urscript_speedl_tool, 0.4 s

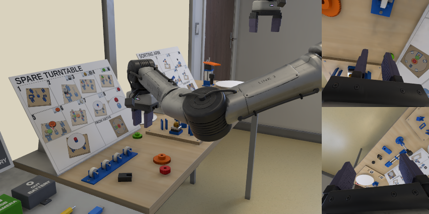R 404 42 1198, 0 100 0, -93 0 -36, 94. L -62 332 938, 0 100 0, -87 0 49, 32. Base. Camera 1217, 0 29 96, 100 1 0

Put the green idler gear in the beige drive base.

speedl(in_tool([0.000, 0.000, 0.000, 0.00, 0.00, 0.00]), a=5) # right
rq_move(0) # right
speedl(in_tool([-0.089, 0.107, -0.021, 0.02, -0.01, 0.00]), a=5) # left
rq_move(169) # left
set_base([0.000, 0.000, 0.000])
